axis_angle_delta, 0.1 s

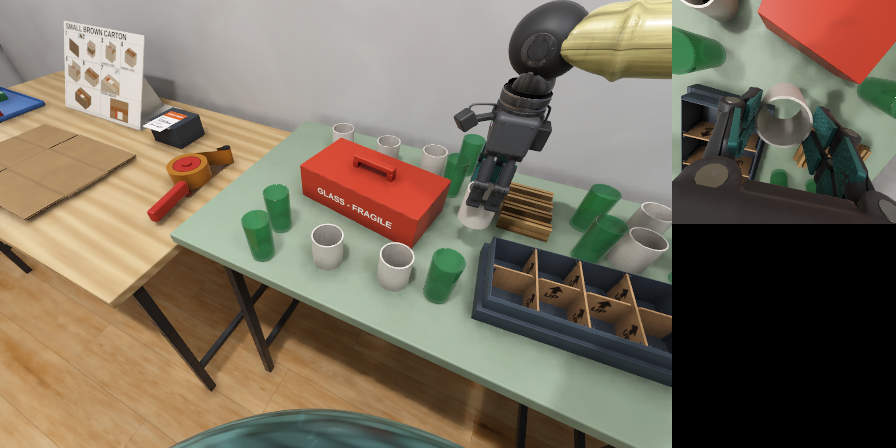R 624 -116 147, 0 0 -100, 99 -13 0, 58. Base. Camera 129 21 497, 69 19 -70, 26 -96 0

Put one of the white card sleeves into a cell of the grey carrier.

position: -3.6 -1.7 1.1; rotation: -0.53 0.84 0.13 0.2; gripper: 5.8
base: 0.0 0.0 0.0
